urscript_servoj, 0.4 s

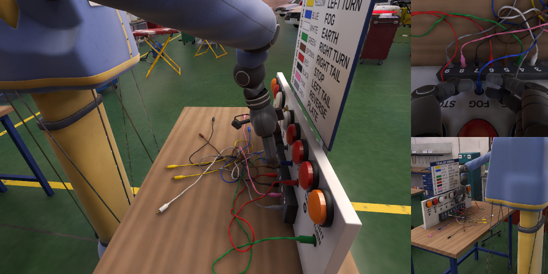R joints 87 50 -108 116 -64 -29 67, 726 -275 142, 34 -2 -94, 9 100 0, 22, tips 0 -23 159, 15 21 160, -15 22 160. Torso joints 894. Base. Camera 624 -799 538, -16 83 -53, 99 16 -6
servoj([1.5252, 0.8746, -1.8914, 2.0274, -1.1246, -0.5049, 1.1681])
rq_move(218)
set_thumb([0.000, -0.023, 0.159])
set_index([0.015, 0.021, 0.160])
set_middle([-0.015, 0.022, 0.160])
set_torso([0.894])
set_base([0.000, 0.000, 0.0000])

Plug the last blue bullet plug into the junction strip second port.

servoj([1.5271, 0.8750, -1.8905, 2.0340, -1.1313, -0.5044, 1.1755])
rq_move(219)
set_thumb([0.000, -0.023, 0.158])
set_middle([-0.015, 0.021, 0.160])
set_base([0.000, 0.000, 0.0002])
